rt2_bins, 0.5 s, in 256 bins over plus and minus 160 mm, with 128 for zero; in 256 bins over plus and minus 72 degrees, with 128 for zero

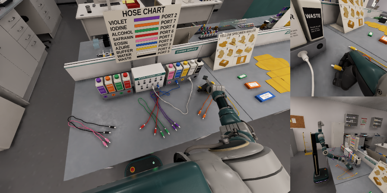R 527 -610 816, 40 21 -89, 45 -90 -1, 12, tips 17 28 106, 18 66 107, 6 43 74, -10 40 66, -21 39 60. Base. Head -15 56. Camera 120 -24 1512, 54 -14 -83, -26 -97 0

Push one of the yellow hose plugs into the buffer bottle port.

0 128 128 127 128 128 128 241 129 132 128 128 124 128 128 128 128 128 128 128 128 128 128 128 128 128 128 128
